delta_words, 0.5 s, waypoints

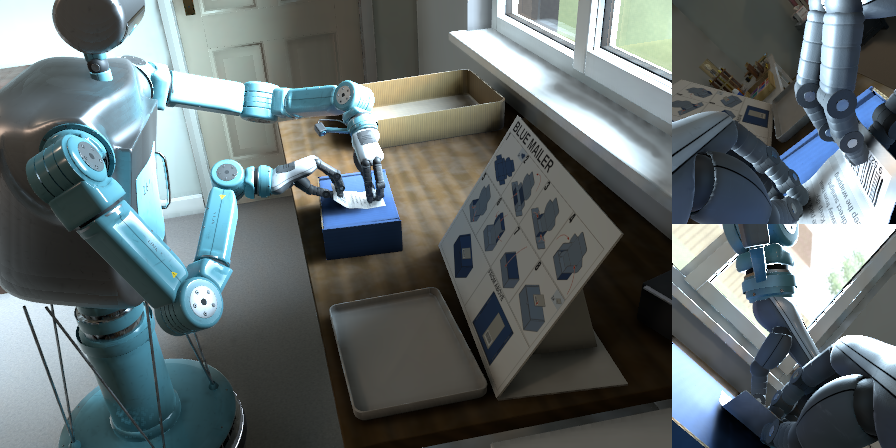R -62 606 1168, 71 70 5, 70 -71 6, 0, tips 15 42 124, 22 53 124, 5 53 124. L 15 621 1167, 7 96 -26, -23 26 94, 0, tips 14 -44 122, 23 -49 124, 4 -49 124. Base. Camera 1457, -5 50 86, 99 10 0

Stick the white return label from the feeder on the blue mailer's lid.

R right 3 up 4 away 1 tipaway 0 open 5t500494500i500506500m500506500 L down 6 tipaway 0t503486495i498509496m500505498 B500500500
